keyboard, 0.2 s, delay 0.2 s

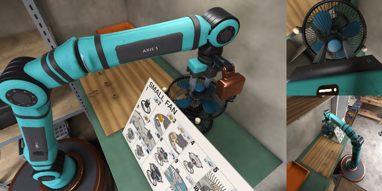R 193 426 422, 0 100 0, 95 0 31, 53. Base. Camera 637, -3 74 67, 100 5 0

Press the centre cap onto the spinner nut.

> a2 r19 w2
